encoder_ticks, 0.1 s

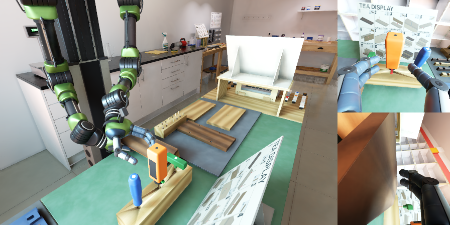R joints 16 -21 92 54 -60 -91, 428 -108 66, 64 77 0, 0 0 100, 28, tips 0 -25 145, 12 20 146, -12 20 146. L joints -51 23 66 -25 -19 132, 612 -259 182, 92 -1 -40, -1 -100 -1, 61, tips 0 40 146, 12 -39 146, -12 -39 147. Torso joints 727. Base. Camera 932 -538 534, -55 70 -46, 79 61 -1
2231,1811,3092,2665,1364,1018,28,0,-25,145,12,20,146,-12,20,146,1465,2306,2801,1759,1835,3551,61,0,40,146,12,-39,146,-12,-39,147,727,0,0,2048

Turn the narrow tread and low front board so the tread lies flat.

2233,1857,3059,2658,1314,996,28,0,-24,145,12,20,146,-12,20,147,1465,2307,2799,1759,1835,3550,61,0,40,146,12,-39,147,-12,-39,147,727,0,0,2048
